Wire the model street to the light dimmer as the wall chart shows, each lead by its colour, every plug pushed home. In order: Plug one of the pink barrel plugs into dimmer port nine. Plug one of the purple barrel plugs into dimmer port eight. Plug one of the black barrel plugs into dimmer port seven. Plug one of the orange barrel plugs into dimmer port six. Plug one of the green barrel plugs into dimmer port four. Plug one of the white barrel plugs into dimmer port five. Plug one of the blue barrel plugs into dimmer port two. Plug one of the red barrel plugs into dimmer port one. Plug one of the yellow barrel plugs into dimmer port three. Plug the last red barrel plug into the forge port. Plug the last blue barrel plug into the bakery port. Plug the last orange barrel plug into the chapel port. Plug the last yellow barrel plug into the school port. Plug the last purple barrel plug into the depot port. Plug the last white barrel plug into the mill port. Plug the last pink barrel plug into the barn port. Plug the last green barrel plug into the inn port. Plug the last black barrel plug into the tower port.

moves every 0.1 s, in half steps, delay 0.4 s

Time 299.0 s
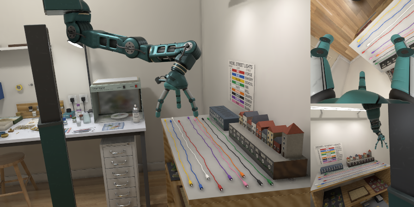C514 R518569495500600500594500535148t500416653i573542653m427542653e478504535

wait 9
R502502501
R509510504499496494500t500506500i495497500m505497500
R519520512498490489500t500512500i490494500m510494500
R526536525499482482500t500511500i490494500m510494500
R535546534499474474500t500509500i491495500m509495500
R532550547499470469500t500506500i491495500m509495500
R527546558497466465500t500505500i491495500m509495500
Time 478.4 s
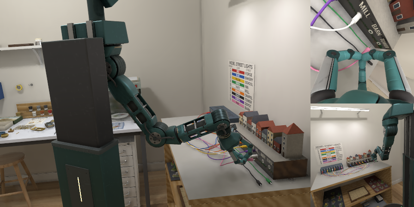C514 R590628497562578496533469411001t500490637i505503634m491505637e497595501

R510506500t500510493i492495493m512493490
Rt500508494i493496495m510494492
hold
hold
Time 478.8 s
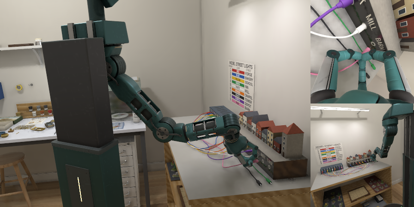C514 R596633500563578505545469417001t500490637i505503635m491505637e504589500

R503500500
R508500499
R513498500
R514498501
R516498502
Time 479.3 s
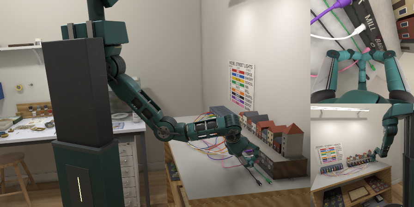C514 R597633500563578505545469416001t500490637i505503635m491505637e506588499

R518496503
R523494502t500509494i492495494m511494491
R529494502t500510493i491495493m512493490
Rt500511492i490494492m514492489
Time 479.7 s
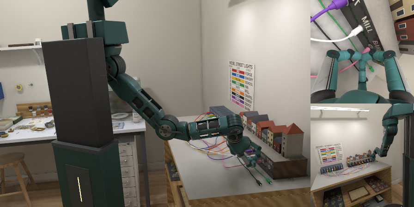C514 R599633500563578504545469416001t500490637i505503635m491505637e508586499

hold
R507500500
R498500499
R494502501
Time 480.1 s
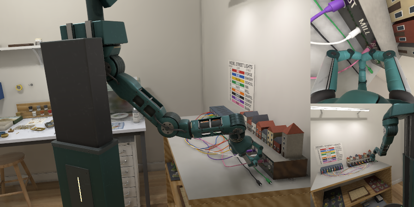C514 R601633500562579505545469416001t500490637i505503634m491505637e511584499

R493502500t500510493i492495494m512493490
R493502500t500509494i493496495m510494491
R493500500m511494491
Rt500510493i491495493m512493490
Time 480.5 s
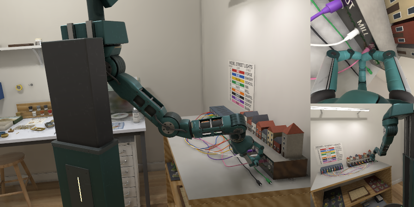C514 R602633500563578504545469416001t500490637i505503634m491505637e510584499

Rt500511492i490494492m513492489
Rm514492488
Rt500507494i494496494m510494491
Rt500500497i502501499m502499496
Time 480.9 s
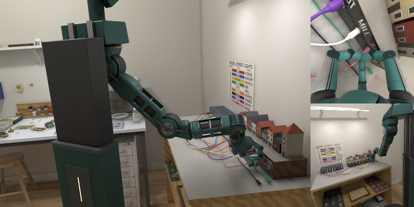C514 R602633500563578504545468416001t500491637i505503635m491505637e509585499

Rt500495499i507504501m496502498
Rt500494500i508504502m495503499
Rm495503501
hold
Rm499500501
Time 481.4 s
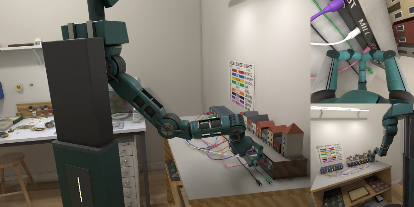C514 R601633500563578504545469416001t500490636i506503634m491505637e509585499

R500498500
R496486499
R491472498500502500500t500498500i502501500m498501500
R488462489497514500500t500492500i507504500m493504500
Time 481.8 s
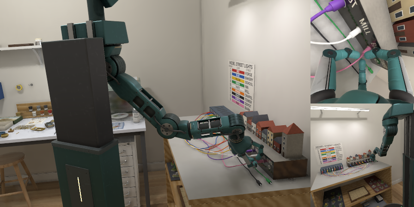C514 R601633500563578504545469416014t500485637i513507636m486508636e509585499

R490460477497530500500t500487500i512507500m489507499
R492472471496544502500t500484502i515509503m485508503
R498484466494550501500t500486507i516509510m484509510
R499490464494552501500t500484515i513508514m487508514
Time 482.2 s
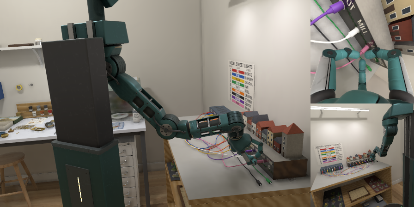C514 R600630500563578504545469416015t500484637i513508636m486508637e508586499

R501488463494554501500t500488513i509505511m491505511
R501488463494554501500i507504507m493504507
R501488463494552501500
R499488464494552501500m498501501
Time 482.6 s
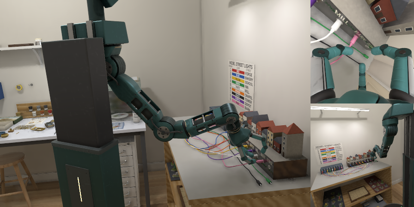C514 R598624492559578480514466407054t500465642i531518643m469518643e505589501

R501490468494548501500t500498499
R501494476494536501500t500498500
R502494481497526500500
R500496490497514500500
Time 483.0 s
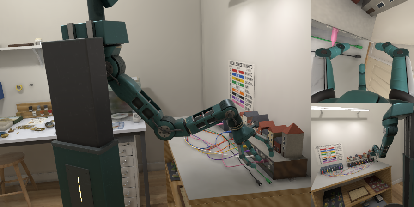C514 R598621484547578458482462409074t500456653i540523652m460523652e506589504

hold
R499500502500500500500
hold
hold
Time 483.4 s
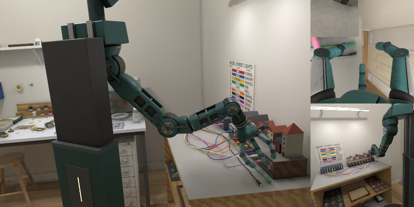C514 R598620478532576444456459420076t500453653i540523653m460523652e509586505

hold
R503512492
R506526485
R511538478
R514546475
R510546480
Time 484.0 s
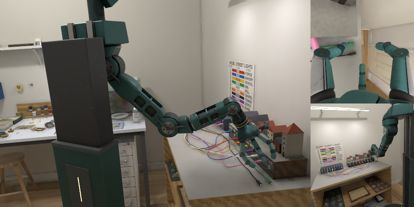C514 R598620478531576443456459420076t500453653i540523653m460523652e509586505

R504540488
R501532496
R497524500
R487512500
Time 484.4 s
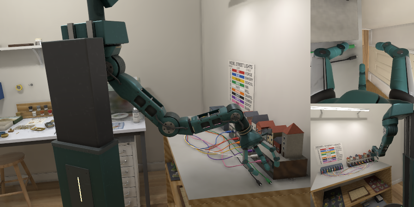C514 R600627473531576443456459420076t500453653i540523653m460523652e510585503

R476502499t500503499i498499499m502499499
R471496498t500508493i493496492m507496492
R476486499t500511488i490494487m510494487
R490468507503502500500t500512486i489494486m510494486
